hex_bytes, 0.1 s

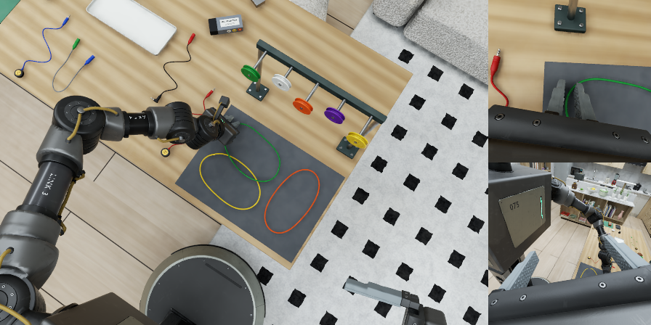R 143 583 -122, -92 29 27, 16 -36 92, 110. L -40 1142 357, 39 83 40, 72 0 -70, 16. Camera 1166, 0 98 20, 100 0 0

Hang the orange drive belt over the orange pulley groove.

800800800800800800000800800800800800800D9B
